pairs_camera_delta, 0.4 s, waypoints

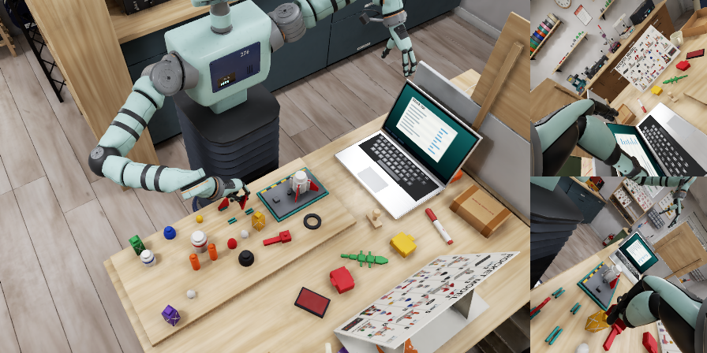R -83 67 1313, 14 58 80, 87 -47 18, 0, tips 7 46 99, 15 23 96, 1 53 107. L 383 -329 1301, 2 60 80, -56 -66 50, 81, tips 13 10 103, 18 -89 104, 3 -90 105. Base. Camera 1254, -2 -60 -80

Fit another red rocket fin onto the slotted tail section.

R: position x=-66 y=+52 z=-35 rotation rx=+1.4 ry=+18.7 rz=+26.8 thumb thumb_x=+14 thumb_y=+12 thumb_z=-6 index index_x=-1 index_y=-5 index_z=-4 middle middle_x=+4 middle_y=-24 middle_z=-14 | L: position x=-1 y=+0 z=+0 rotation rx=+0.1 ry=+0.1 rz=-0.1 | base forward=+0 left=+0 turn_left=+0.0
